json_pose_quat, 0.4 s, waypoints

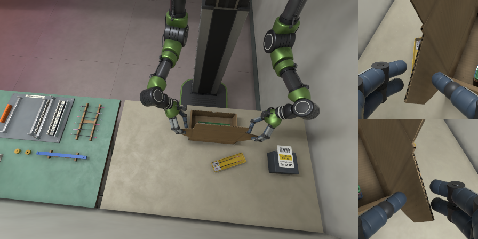R 552 -165 206, 55 49 -67, 83 -37 41, 27, tips 0 -23 145, 12 22 147, -12 22 147. L 555 167 207, 55 -51 -66, -83 -34 -43, 30, tips 0 24 145, 12 -21 147, -12 -24 146. Base. Camera 803 -155 995, -35 -4 -94, -9 100 -1
{"right": {"position": [0.552, -0.165, 0.206], "rotation": [0.027, -0.722, -0.561, -0.405], "gripper": 0.027, "thumb": [0.000, -0.023, 0.145], "index": [0.012, 0.022, 0.147], "middle": [-0.012, 0.022, 0.147]}, "left": {"position": [0.555, 0.167, 0.207], "rotation": [0.028, 0.709, -0.572, 0.412], "gripper": 0.030, "thumb": [0.000, 0.024, 0.145], "index": [0.012, -0.021, 0.147], "middle": [-0.012, -0.024, 0.146]}, "base": [0.000, 0.000, 0.000]}

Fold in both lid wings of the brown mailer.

{"right": {"gripper": 0.012, "thumb": [0.000, -0.015, 0.145], "index": [0.012, 0.014, 0.147], "middle": [-0.012, 0.014, 0.147]}, "left": {"gripper": 0.017, "thumb": [0.000, 0.018, 0.145], "index": [0.012, -0.014, 0.147], "middle": [-0.012, -0.018, 0.146]}}
